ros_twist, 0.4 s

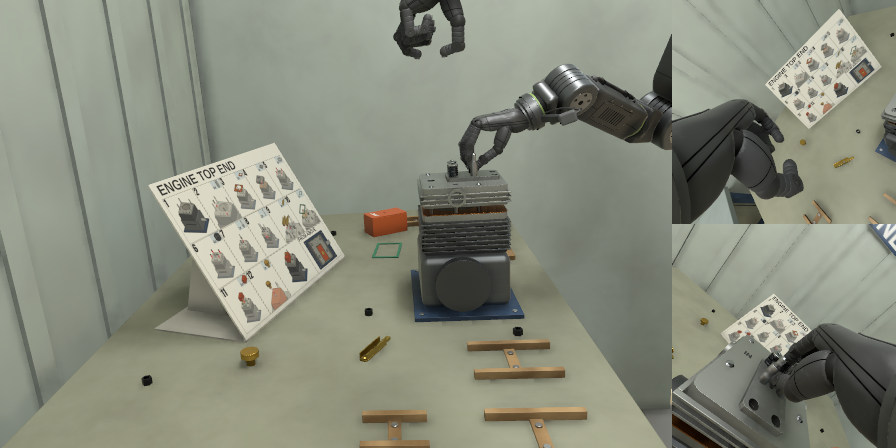R 457 24 982, 41 20 -89, 82 35 46, 0, tips 15 35 103, 17 45 104, 4 44 104, -10 42 101, -24 43 92. L 454 271 1168, 0 0 -100, -100 0 0, 14, tips 14 -21 91, 14 -58 91, 5 -37 63, -8 -33 56, -18 -33 50. Base. Camera 226 1039 1184, 43 -86 -27, -90 -42 -8

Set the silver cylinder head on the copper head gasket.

right_twist: {linear: {x: 0.000, y: 0.000, z: -0.024}, angular: {x: 0.00, y: 0.00, z: 0.00}}
right_gripper: {position: 0.000}
right_thumb: {thumb_x: 0.000, thumb_y: 0.000, thumb_z: 0.000}
right_index: {index_x: 0.000, index_y: 0.000, index_z: 0.000}
right_middle: {middle_x: 0.000, middle_y: 0.000, middle_z: 0.000}
right_ring: {ring_x: 0.000, ring_y: 0.000, ring_z: 0.000}
right_little: {little_x: 0.000, little_y: 0.000, little_z: 0.000}
left_twist: {linear: {x: 0.000, y: -0.001, z: 0.000}, angular: {x: 0.00, y: 0.00, z: 0.00}}
left_gripper: {position: 0.014}
left_thumb: {thumb_x: 0.000, thumb_y: 0.000, thumb_z: 0.000}
left_index: {index_x: 0.000, index_y: 0.000, index_z: 0.000}
left_middle: {middle_x: 0.000, middle_y: 0.000, middle_z: 0.000}
left_ring: {ring_x: 0.000, ring_y: 0.000, ring_z: 0.000}
left_little: {little_x: 0.000, little_y: 0.000, little_z: 0.000}
cmd_vel: {linear: {x: 0.000, y: 0.000}, angular: {z: 0.000}}
